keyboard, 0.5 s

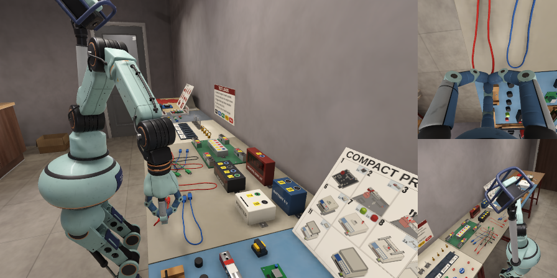R -133 412 508, 0 100 0, 95 0 -32, 0, tips 0 -5 134, 7 5 129, -7 6 134. Base. Camera 499, 0 33 94, 100 1 0

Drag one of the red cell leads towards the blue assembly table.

> d3 f66 s16
